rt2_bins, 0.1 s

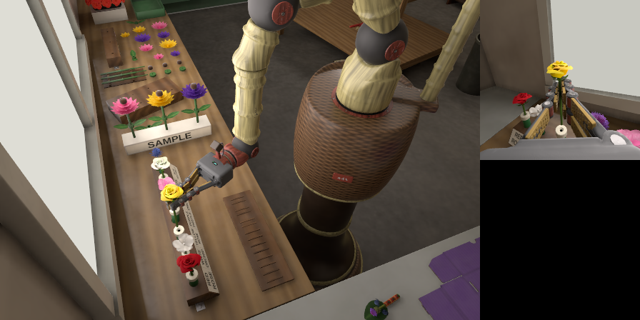R 503 -422 1069, 91 -42 0, -42 -91 0, 5. Base. Camera 936 -107 1772, -65 -21 -73, -30 95 0

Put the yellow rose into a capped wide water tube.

0 129 128 123 129 132 128 243 128 128 128
